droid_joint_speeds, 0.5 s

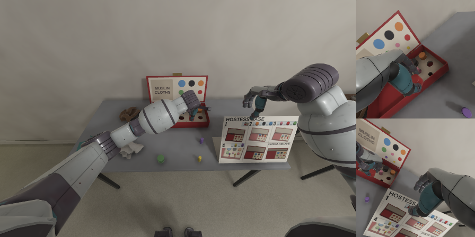R joints 28 53 -3 134 45 -97 38, 541 -346 333, 3 0 -100, 100 -6 3, 59, tips 21 18 153, 30 98 155, 5 98 155. L joints 59 18 -63 98 22 -83 54, 688 -97 136, -1 0 -100, -99 17 1, 28, tips 21 -32 153, 30 -81 155, 6 -80 154. Torso joints 554. Base. Head 0 48. Camera 127 0 733, 67 0 -74, 0 -100 0

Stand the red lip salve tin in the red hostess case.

[0.00, 0.00, 0.00, 0.00, 0.00, 0.00, 0.00, 0.50, 0.000, 0.000, 0.000, 0.000, 0.000, 0.000, 0.000, 0.000, 0.000, 0.14, -0.33, -0.01, -0.56, -0.03, 0.15, -0.03, 0.89, 0.000, 0.000, 0.000, 0.000, 0.000, 0.000, 0.000, 0.000, 0.000, -0.001, 0.000, 0.000, 0.000, 0.00, 0.00]
